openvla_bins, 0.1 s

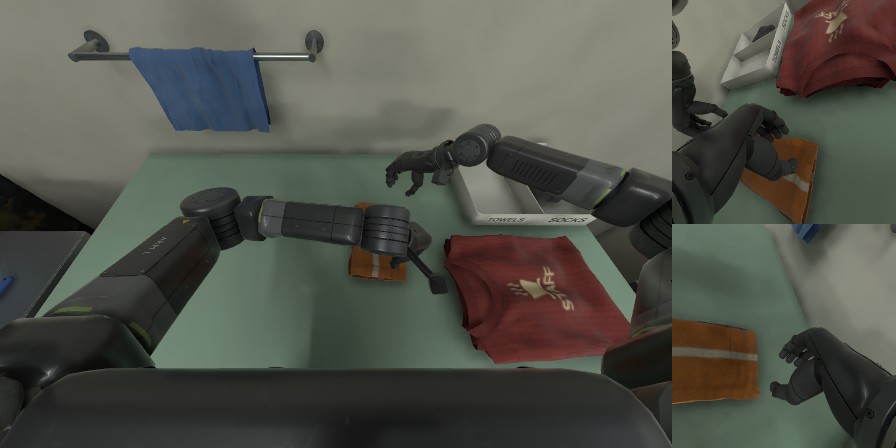R 183 -105 642, -4 52 85, -78 -55 30, 40, tips 15 19 124, 21 74 125, 4 74 126, -13 75 122, -28 77 109. L 161 83 530, -4 56 83, -82 46 -35, 41, tips 15 -19 124, 21 -75 125, 4 -75 125, -13 -76 122, -27 -78 109. Base. Head 0 54. Camera 574, 0 -55 -84

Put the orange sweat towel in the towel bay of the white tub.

124 125 129 128 135 137 112 128 127 128 128 128 128 128 129 128 128 128 128 129 129 128 123 127 129 128 123 119 114 128 129 128 128 128 128 128 128 128 128 128 128 128 128 128 128 128 128 128 128
